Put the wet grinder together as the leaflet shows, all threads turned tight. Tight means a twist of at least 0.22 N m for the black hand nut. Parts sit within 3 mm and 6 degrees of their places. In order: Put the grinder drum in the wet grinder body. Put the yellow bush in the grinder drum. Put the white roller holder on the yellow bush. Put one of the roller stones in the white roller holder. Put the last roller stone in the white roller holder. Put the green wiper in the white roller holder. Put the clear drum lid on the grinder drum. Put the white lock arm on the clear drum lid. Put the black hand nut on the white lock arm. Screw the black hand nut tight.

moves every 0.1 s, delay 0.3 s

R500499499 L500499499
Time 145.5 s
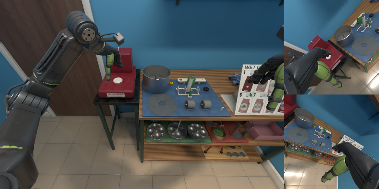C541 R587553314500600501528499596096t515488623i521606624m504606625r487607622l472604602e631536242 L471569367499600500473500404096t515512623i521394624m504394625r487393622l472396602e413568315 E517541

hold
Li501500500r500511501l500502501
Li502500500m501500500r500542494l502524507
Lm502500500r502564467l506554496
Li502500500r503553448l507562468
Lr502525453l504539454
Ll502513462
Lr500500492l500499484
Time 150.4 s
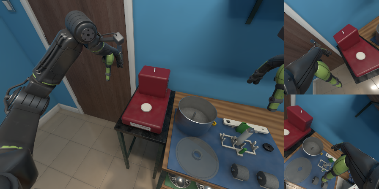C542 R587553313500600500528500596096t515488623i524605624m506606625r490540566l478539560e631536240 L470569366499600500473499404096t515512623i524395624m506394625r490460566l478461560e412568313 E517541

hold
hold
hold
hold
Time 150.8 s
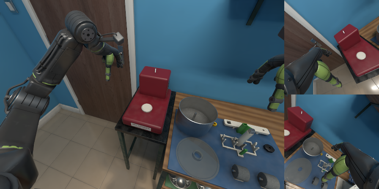C541 R587553314500600501528499596096t515488623i524605624m506606625r490540566l478539560e631536243 L471568367499600500473500404096t515512623i524395624m506394625r490460566l478461560e413568315 E517541

L499498497
hold
hold
E488501
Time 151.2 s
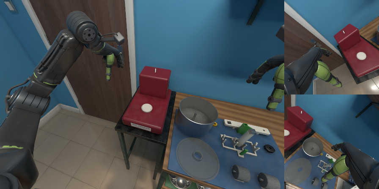C542 R587553314500600501528499596096t515488623i524605624m506606625r490540566l478539560e631536242 L471569367499600500473500404096t515512623i524395624m506394625r490460566l478461560e413568314 E517541

E462504
E429507
E401510
E389512
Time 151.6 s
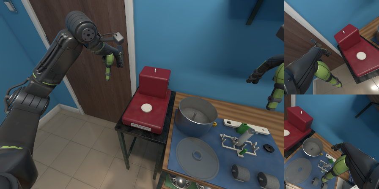C542 R585553316500600501525499597096t515488623i524605624m506606625r490540566l478539560e630536246 L467569366499600500475500403096t515512623i524395624m506394625r490460566l478461560e410568312 E515541

E395511
E420508
hold
hold
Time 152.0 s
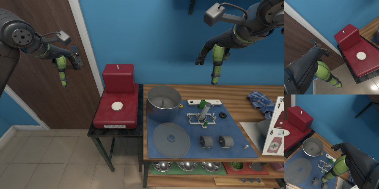C544 R543552341500600501485499599096t515488623i524605624m506606625r490540566l478539560e613535295 L415568340499600500516500401096t515512623i524395624m506394625r490460566l478461560e384567268 E492544

hold
hold
hold
hold
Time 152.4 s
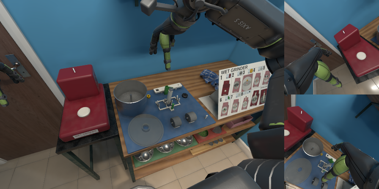C545 R518552347499600501464499593096t515488623i524605624m506606625r490540566l478539560e596535317 L393567319500600499536500407096t515512623i524395624m506394625r490460566l478461560e379566242 E480545

hold
Rt500509501i500488501m500491500 L506502503500503500500t500491501i500512501m500509500
Rt500512501i500485501m500488500 L513507508500507500500t500488501i500515501m500512500
Rt500512501i500487500m500488500 L522513514500512500500t500488501i500513500m500512500
Rt500512500i500489500m500488500 L530518520500517500500t500488500i500511500m500512500
Rt500513500i500488500m500488500 L535521523501520500500t500487500i500512500m500512500
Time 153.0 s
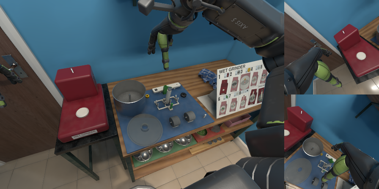C545 R517552347499600501464499593093t515492624i524599626m506602625r490540566l478539560e596535317 L395568320500600499534500406093t515508624i524402626m506398625r490460566l478461560e379567243 E479545

Rt500513500i500487500m500488500 L537522524501521499500t500487500i500513500m500512500
Rt500512500i500488500m500488500 L537523524500521499500t500488500i500512500m500512500
Rt500511500i500489500m500488500 L536523524501520500500t500489500i500511500m500512500
Rt500510500i500495500m500488500 L536523524501520500500t500490500i500505500m500512500
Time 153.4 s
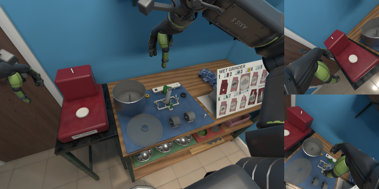C545 R517552347499600500464499593061t515508624i524582626m506586625r490540566l478539560e596535317 L407577329499600500508500400061t515492624i524418626m506414625r490460566l478461560e384573250 E479545

Rt500508500i500496500m500495500 L536522524500521500500t500492500i500504500m500505500
Rt500502500m500496500 L536522524501521500500t500498500m500504500
Rt500499500i500499500m500499500 L536522524501521499500t500501500i500501500m500501500
Rt501509498i500494499m500493498r500501499l501500498 L536522524501521499500t501492498i499506499m500506498r500500498l500500499
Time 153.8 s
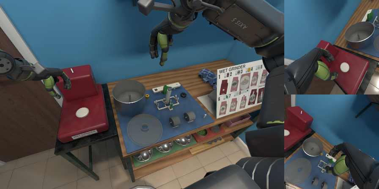C545 R517552347499600501464499593036t515521624i524571625m506572625r490540566l478539560e596535317 L423587341500600499476499403035t515479624i524429625m506428625r490460566l478461560e392577260 E479545

Rt500501500i500499500m500499500r500501500l501500499 L536522525501520500500t500499500i500501500m500501500r500499500l501500500
Rt501511498i499495499m500495499r500500498l501500498 L536522524501520500500t501489498i499505499m500505499r500499499l501500499
Rt499497501i500503501m500503501r500500501l500500501 L536522524501521500500t499502501i500497500m501498501r500500501l501500500
Ri500502500 L534522523501520500500
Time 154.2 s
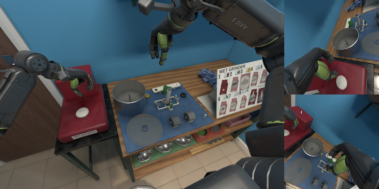C545 R517552347499600501464499593027t515526624i524567625m506567625r490540566l479539559e596535317 L439598352500600499446500416027t515475624i523433625m506432625r490460566l478461559e404580270 E479545

Rr500500501l500500501 L531520521501518500500
L523514515501514500500
Rt500499500 L514508509501509500500t500501500
L506503503
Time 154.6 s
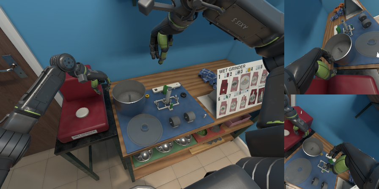C545 R517552347499600501464499593028t515526624i523569625m506569625r490540566l479539560e595535317 L455608364500600499423500436028t515474624i523431625m507432625r490460566l479461559e420577281 E479545

L501500499
L498499498500500500500
hold
hold
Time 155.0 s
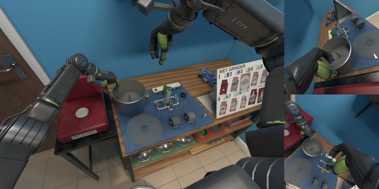C545 R517552347499600500464499593030t515524624i523569625m506569625r490540566l479539560e595535317 L460612368500600500416500445030t515475624i523430625m507431625r490460566l479461559e425575284 E479545

hold
hold
hold
R499498497 L499497498
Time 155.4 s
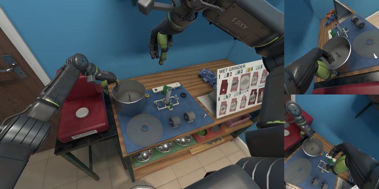C545 R517552347499600500464499593030t515524624i523569625m506569625r490540566l479539560e595535317 L460612368500600499416500445030t515475624i523430625m507431625r490460566l479461559e426575284 E479545

hold
hold
hold
R499499498
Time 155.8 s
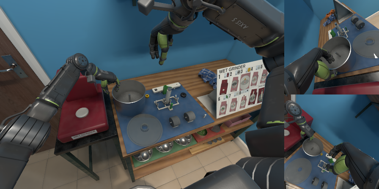C545 R517551347499600500464499593030t515524624i523569625m506569625r490540566l479539560e595535317 L460611368500600500416500445030t515475624i523430625m507431625r490460566l479461559e426575284 E479545

R497500498499500501500
R495503497497500502500
R492507496494500504500
R489511495491500505500
R486514493488500507500
R483516491485501509500
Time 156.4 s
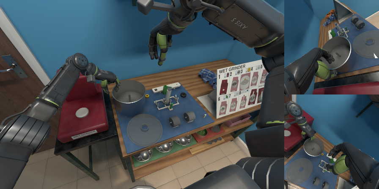C545 R516553346497600497464502593030t515524624i523569625m506569625r490540566l479539560e595536317 L460611368500600499416500445030t515475624i523430625m507431625r490460566l479461559e426575284 E479545

R481517490482502511500e499511503
R479517488480504512500e499511503
R477517487477505514500e499514503
R475517487473507515500e497516504
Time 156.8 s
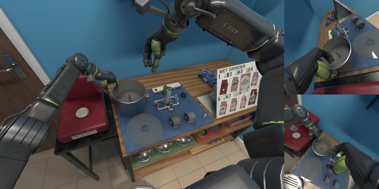C545 R509560342485596477463516591030t515524624i523569625m506569625r490540566l479539560e594540319 L460611368500600499416500445030t515475624i523430625m507431625r490460566l479461559e426575284 E479545

R474516488470509516500e497520504
R472513490467512517500e496522504
R473511493464515516500e497523503
R474509499461518516500e499523501
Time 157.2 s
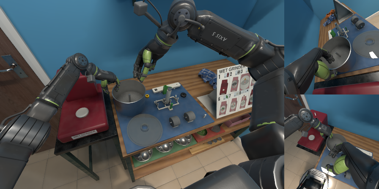C545 R498567336463576446465543583030t515524624i523569625m506569625r490540566l479539560e593547320 L460611367500600500416500445030t515475624i523430625m507431625r490460566l479461559e426575284 E479545

R475509507458521516500e498527500
R478511517455524515500e498529499
R482515527453527514500e499529497
R488523537450530512500e500530495
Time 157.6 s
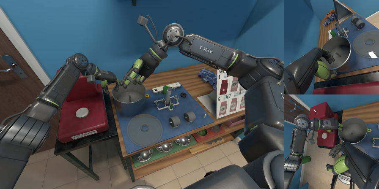C545 R485570334434525429467575557030t515524624i523569625m506569625r490540566l479539560e592557321 L460611367500600499416500445030t515475624i523430625m507431625r490460566l479461559e426575284 E479545

R496533547448533511500e501529493
R506549553446536509500e501531491
R516564556444538507500e501532489
R518563556447539508500e497529491
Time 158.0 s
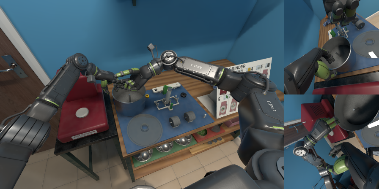C545 R478577350411467468463593506030t515524624i523569625m506569625r490540566l479539560e592570319 L460612367500600499416500445030t515475624i523430625m507431625r490460566l479461559e426575284 E479545

R506537552459536509500e487523498
R490502545471532511500e478515506
R481480540478529513500
R480471535481527514500
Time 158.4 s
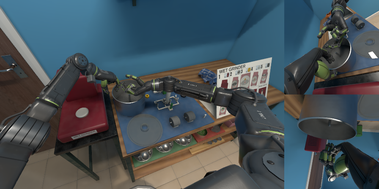C545 R484603379422463551442572463030t515524624i523569625m506570625r490540566l479539560e590582315 L460611367500600499416500445030t515475624i523430625m507431625r490460566l479461559e425575284 E479545

R482468529481526515500
R485470523479524515500
R487474516478523515500
R487478509478522515500e466500509
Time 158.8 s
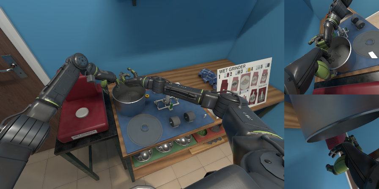C545 R479597398460476588415546474030t515524624i523569625m506570625r490540566l479539560e578586319 L460611367500600499416500445030t515475624i523430625m507431625r490460566l479461559e426575284 E479545

R487484502476521515500e465499508
R489487496475521514500e467497506
R496499493473520510500e470495505
R510517496471516503500
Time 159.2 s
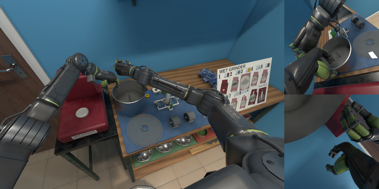C545 R476590405496505600402519495030t515524624i523569625m506570625r490540566l479539560e564586323 L460611367500600499416500445030t515475624i523430625m507431625r490460566l479461559e426575284 E479545

R524532501471510496500
R531535503474505493500
R532532500475503493500
R529526495476501495500e506488504
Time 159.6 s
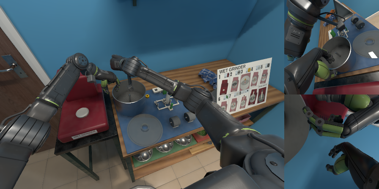C545 R478596403520546586402511516030t515524624i523569625m506570625r490540566l479539560e557583325 L460611367500600500416500445030t515475624i523430625m507431625r490460566l479461559e426575284 E479545

R525521491477500497500e506487504
R523516489478500499500e505489503
R520511487479499501500e504490503
R517507487480498502500e503491502
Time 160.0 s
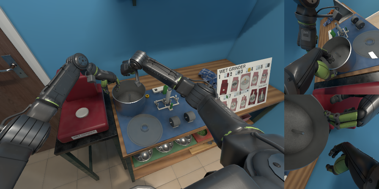C545 R492611402528573563404526513030t515524624i523569625m506570625r490540566l479539560e560578327 L460612367500600499416500445030t515475624i523430625m507431625r490460566l479461559e426575284 E479545

R514503486482498503500e502491503
R512500486483497504500e503492501
R510496487485497506500e502493502
R508494488487497506500e502493501
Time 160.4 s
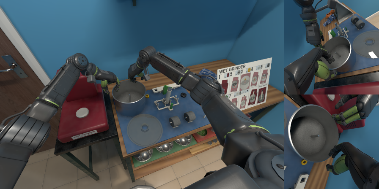C545 R500617396525589538404527502030t515524624i523569625m506570625r490540566l479539560e563575328 L460612367500600499416500445030t515475624i523430625m507431625r490460566l479461559e426575284 E479545

R508493489488497506500e502493501
R506491490489497506500e501494500
R505491491491498506500e500496501
R503491493493498506500e500495501
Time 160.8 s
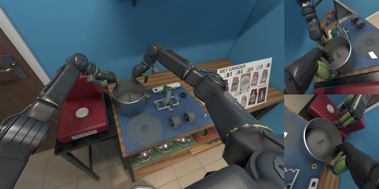C545 R504616390516597518402518492030t515524624i523569625m506570625r490540566l479539560e565571328 L460611367500600500416500445030t515475624i523430625m507431625r490460566l479461559e426575284 E479545

R503491493494498506500e501495501
R503492494495498505500e499497501
R502493495496499504500e498498501
R501495496497499503500e498497501
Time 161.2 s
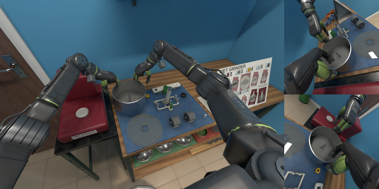C545 R506612386506600506401507487030t515524624i523569625m506570625r490540566l479539560e567569328 L460611367500600499416500445030t515475624i523430625m507431625r490460566l479461559e426575284 E479545

R500496497
R500497498
R500498498500500500500
hold
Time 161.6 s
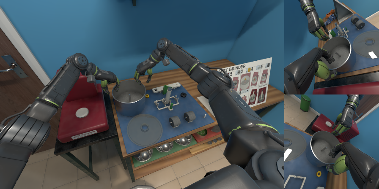C545 R507610385500600500401500485030t515524624i523569625m506570625r490540566l479539560e567568328 L460611367500600499416500445030t515475624i523430625m507431625r490460566l479461559e426575284 E479545

hold
hold
R499501499 L499500498
R499504499 L499502499
R500509499499501500500 L498506501
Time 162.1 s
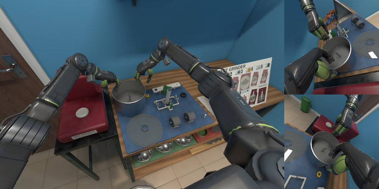C545 R507610385500600500401500485030t515524624i523569625m506570625r490540566l479539560e567568328 L460611367500600499416500445030t515475624i523430625m507431625r490460566l479461559e426575284 E479545

R501512500499501499500 L498508501
R500513500 L498509501
R500513500 L498510500
R500513499 L499511499
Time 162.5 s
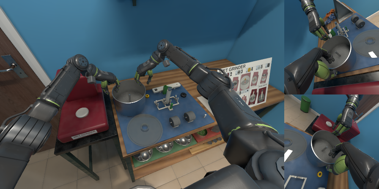C545 R507614385501600499401500486030t515524624i523569625m506570625r490540566l479539560e566570328 L460614368500600499416500445030t515475624i523430625m507431625r490460566l479461559e427575284 E479545

R500512498 L500512498
R500511498 L500512498
R499510499t500505500i500496500m500495500 L499511498t500495500i500504500m500505500
R499507498 L499507498
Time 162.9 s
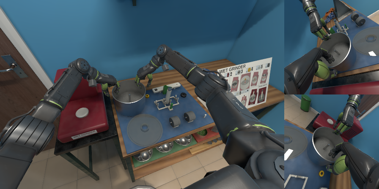C545 R507620386501600499401501485030t515524624i523569625m506570625r490540566l479539560e565573328 L459620369500600499416500445030t515475624i523430625m507431625r490460566l479461559e428577284 E479545

R499504498t500505500i500496500m500495500 L499504498t500495500m500505500
Rt500505500i500496500m500495500 Lt500495500i500504500m500505500
R500499498t500504500i500496500m500495500 Lt500496500i500504500m500505500
Rt500504500i500496500m500495500 Lt500496500m500505500
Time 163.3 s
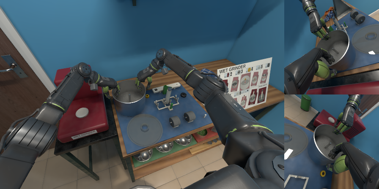C545 R507624386501600499401501486021t515529624i523565625m506565625r490540566l479539560e564574327 L459624369500600499416500445021t515471624i523434625m507436625r490460566l479461559e429578284 E479545

Rt500505500i500496500m500495500 Lt500496500i500504500m500505500
Ri500496500m500495500 Lt500496500i500504500m500505500
Rt500505500i500496500m500495500 Lt500495500i500504500m500506500
Rt500505500i500495500m500494500 Lt500495500i500504500m499501499
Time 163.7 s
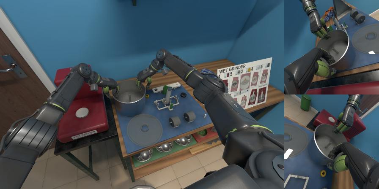C545 R507624386501600499401501485011t515534625i523561625m506559626r490540566l479539560e564574327 L459624369500600499416500445011t515466624i523438625m507442625r490460566l479461559e429578284 E479545

Rt500505500i500495500m500500499 Lt500495500i500504500
Rt500500499i500495500 Lt500500499i500504500
Rt500500499i500495500 Li500504500
Rt502524490i498491496m499486494r500500498l500500499 L500499498i500505500m500501500
